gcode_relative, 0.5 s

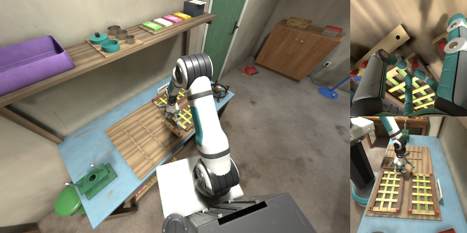R 585 31 72, 0 0 -100, 48 -88 0, 25, tips 0 -20 132, 108 -35 133, 12 17 133, -12 17 132, -107 -35 134. Base. Camera 14 167 881, 56 -16 -82, -27 -96 0

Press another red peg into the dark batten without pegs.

G91 G1 X-89.5 Y10.9 Z4.3 A0.0 B0.0 C0.0 S25.7
M100 (little) -2.8 -1.2 -1.4
